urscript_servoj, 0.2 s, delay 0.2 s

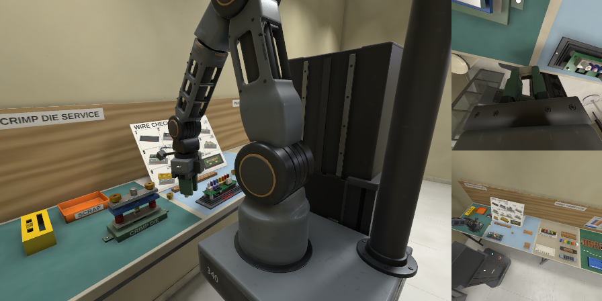R joints 85 5 140 1 35 -29, 88 -289 98, 1 -1 -100, -84 -55 0, 21. Torso joints 467. Base. Camera 362 225 366, -61 -75 -26, -77 64 -3
servoj([1.4813, 0.0922, 2.4350, 0.0178, 0.6026, -0.5039])
rq_move(197)
set_torso([0.467])
set_base([0.000, 0.000, 0.0000])

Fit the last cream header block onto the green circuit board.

servoj([1.7749, 0.1473, 2.3617, -0.0013, 0.6212, -0.4837])
rq_move(213)
set_base([0.000, 0.000, -0.0001])
